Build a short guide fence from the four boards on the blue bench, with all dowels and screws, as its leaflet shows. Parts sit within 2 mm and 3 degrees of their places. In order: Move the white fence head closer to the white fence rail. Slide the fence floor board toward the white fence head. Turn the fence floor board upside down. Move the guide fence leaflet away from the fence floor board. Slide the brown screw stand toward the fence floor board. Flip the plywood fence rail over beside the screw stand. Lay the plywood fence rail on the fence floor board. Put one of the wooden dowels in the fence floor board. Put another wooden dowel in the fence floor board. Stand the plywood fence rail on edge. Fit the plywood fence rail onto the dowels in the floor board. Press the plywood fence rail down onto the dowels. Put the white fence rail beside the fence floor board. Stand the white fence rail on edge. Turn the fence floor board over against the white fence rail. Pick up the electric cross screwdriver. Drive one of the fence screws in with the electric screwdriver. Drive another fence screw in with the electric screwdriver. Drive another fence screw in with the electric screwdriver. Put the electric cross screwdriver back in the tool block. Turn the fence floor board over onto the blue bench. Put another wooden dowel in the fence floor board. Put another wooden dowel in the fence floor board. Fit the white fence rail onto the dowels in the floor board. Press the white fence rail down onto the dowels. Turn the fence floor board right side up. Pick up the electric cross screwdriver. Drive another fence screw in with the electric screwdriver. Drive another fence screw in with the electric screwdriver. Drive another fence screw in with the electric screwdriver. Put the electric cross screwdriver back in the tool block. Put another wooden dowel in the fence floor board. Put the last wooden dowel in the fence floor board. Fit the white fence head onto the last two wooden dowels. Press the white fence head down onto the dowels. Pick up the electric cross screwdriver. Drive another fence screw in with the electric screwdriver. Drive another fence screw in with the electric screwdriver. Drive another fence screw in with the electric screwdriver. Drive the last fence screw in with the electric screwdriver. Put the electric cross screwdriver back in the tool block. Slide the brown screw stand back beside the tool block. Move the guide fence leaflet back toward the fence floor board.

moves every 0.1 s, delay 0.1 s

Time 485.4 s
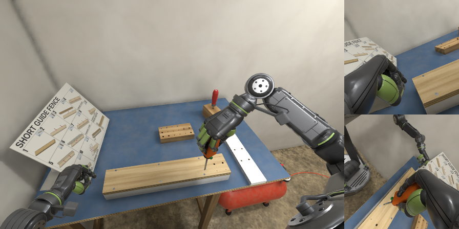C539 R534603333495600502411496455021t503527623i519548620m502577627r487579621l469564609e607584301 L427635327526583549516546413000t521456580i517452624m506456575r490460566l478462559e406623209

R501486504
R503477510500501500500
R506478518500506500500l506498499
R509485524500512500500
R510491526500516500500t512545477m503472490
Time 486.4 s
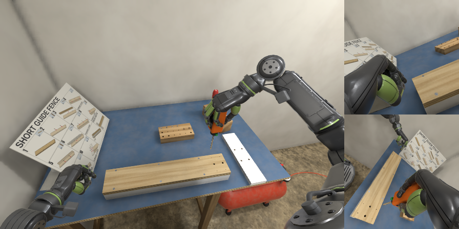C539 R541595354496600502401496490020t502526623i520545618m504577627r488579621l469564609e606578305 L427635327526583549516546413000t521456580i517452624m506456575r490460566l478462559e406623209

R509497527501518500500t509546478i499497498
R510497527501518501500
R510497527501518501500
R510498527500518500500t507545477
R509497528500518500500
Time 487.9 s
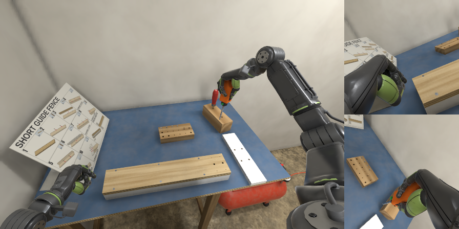C539 R557595402497600503440496580019t503527623i521544618m505577627r489580621l471564609e595577317 L427635327526583549516546413000t521456580i517452624m506456575r490460566l478462559e406623209

R509498527500518500500
R509504526500515500500
R508512524501512500500
R506518518501507499500t506545478i499498499l505498500
R503519510
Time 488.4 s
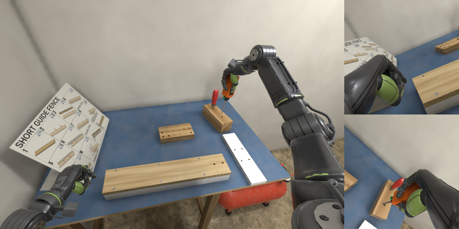C539 R563598417497600503467496594019t503527623i521544618m505577627r489580621l471564609e585576324 L427635327526583549516546413000t521456580i517452624m506456575r490460566l478462559e406623209

R501511503
R500502499
R499497498501500500500
hold
R499498498501500499500
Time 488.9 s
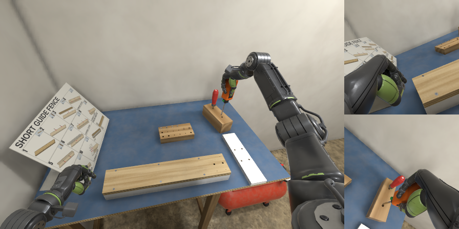C539 R564604420498600503468496595019t501527623i520544618m505577627r489580621l470565610e583577324 L427635327526583549516546413000t521456580i517452624m506456575r490460566l478462559e406623208

R498501499500500496500
R497505499500500494500
R497503499
Rl507497499
hold
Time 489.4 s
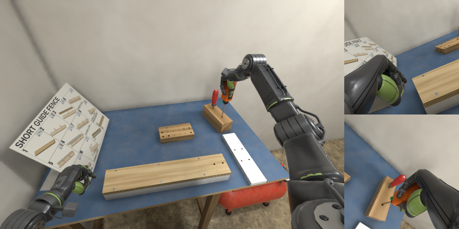C539 R563607421504600504468498595019t501527623i520544618m505577627r489580621l470565610e582578325 L427635327526583549516546413000t521456580i517452624m506456575r490460566l478462559e406623208

R500497498
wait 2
R499498498
R499501498
R499503498
R500503498
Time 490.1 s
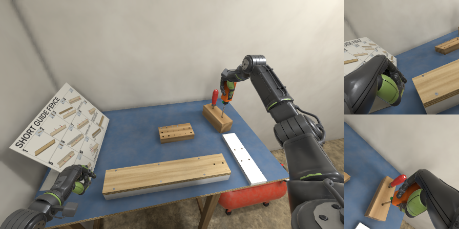C539 R563608421504600504468498595019t501527623i520544618m505577627r489580621l470565610e582578324 L427635327526583549516546413000t521456580i517452624m506456575r490460566l478462559e406623209

R500503498
R499503498
R499503498
R499503498
R499502498
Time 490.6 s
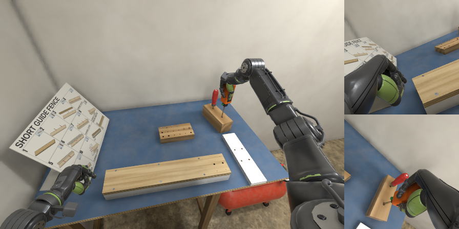C539 R563611421504600504468498595019t501527623i520544618m505577627r489580621l470565610e583579324 L427635327526583549516546413000t521456580i517452624m506456575r490460566l478462559e406623208

Ri500499499m500472489
hold
hold
R500503498
R500509499i501500500
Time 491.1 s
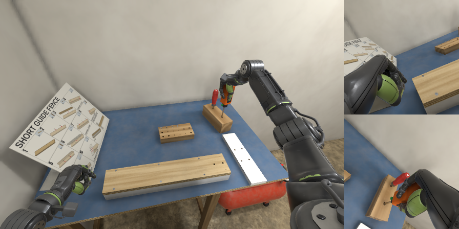C539 R563612421504600504468498595019t501527623i520544617m505577627r489580621l470565610e583580324 L427635327526583549516546413000t521456580i517452624m506456575r490460566l478462559e406623208

R499512499
R499512499
R500512498i499502501m500472489
R500511498
R499508498
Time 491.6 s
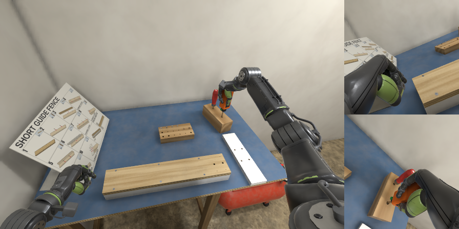C539 R563620421504600504468498595019t502527623i520544618m504577627r489580621l471565610e582582323 L427635327526583549516546413000t521456580i517452624m506456575r490460566l478462559e406623208

R499504498i500499500
R500501498
R500501498
hold
hold
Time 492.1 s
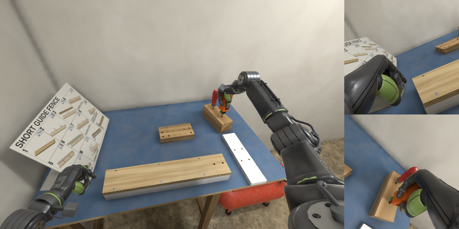C539 R563623421503600504468498595019t502527623i520544618m504577627r489580621l470565610e582584322 L427635327526583549516546413000t521456580i517452624m506456575r490460566l478462559e406623209

hold
R499498498t502525492m500485496r500497500l502499500
Rt500499500m500499500r500499500l500500501
Rt500498500i500502500m500502500r500502500l500502500
Rt500497500i500505501m500504500r500504500l501505500
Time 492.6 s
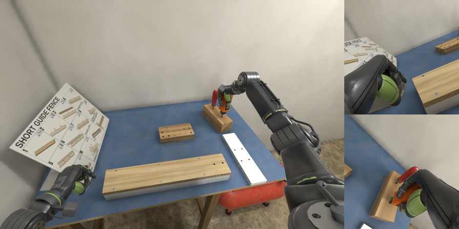C539 R563624421503600504468498595022t502525623i520544618m503578627r489580621l469564610e582584322 L427635327526583549516546413000t521456580i517452624m506456575r490460566l478462559e406623209

Rt504490500i501520505m500509499r500511500l502510500
Rt509479500i501536507m501520497r500521500l504524499
R500498499t510484501i500546505m501514498r499521499l505526497
Rt508491501i499545500m501507499r499518498l506520496
Rt505499501i498534495m500499500r499512497l506512495
